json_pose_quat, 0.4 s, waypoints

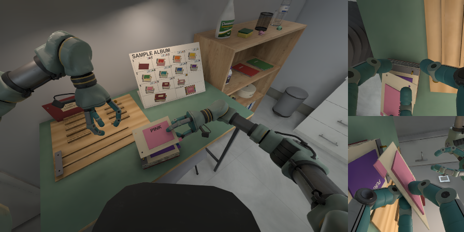R 446 42 112, -41 90 -13, 53 35 77, 0, tips 0 -7 145, 10 6 146, -6 2 145. L 395 259 188, -23 -12 -97, 50 84 -22, 45, tips 0 30 147, 26 -15 146, -26 -15 146. Base. Camera 107 6 559, 68 4 -73, 5 -100 0
{"right": {"position": [0.446, 0.042, 0.112], "rotation": [0.345, -0.097, -0.745, -0.562], "gripper": 0.000, "thumb": [0.000, -0.007, 0.145], "index": [0.010, 0.006, 0.146], "middle": [-0.006, 0.002, 0.145]}, "left": {"position": [0.395, 0.259, 0.188], "rotation": [0.095, -0.270, -0.954, 0.088], "gripper": 0.045, "thumb": [0.000, 0.030, 0.147], "index": [0.026, -0.015, 0.146], "middle": [-0.026, -0.015, 0.146]}, "base": [0.000, 0.000, 0.000]}

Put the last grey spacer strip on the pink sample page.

{"right": {"position": [0.447, 0.026, 0.096], "rotation": [0.431, -0.222, -0.734, -0.476], "gripper": 0.017, "thumb": [0.000, 0.010, 0.134], "index": [-0.017, -0.009, 0.126], "middle": [0.017, -0.011, 0.126]}, "left": {"position": [0.358, 0.377, 0.128], "rotation": [0.113, -0.019, -0.992, 0.057], "gripper": 0.044, "middle": [-0.026, -0.016, 0.146]}, "base": [0.000, 0.000, -0.001]}
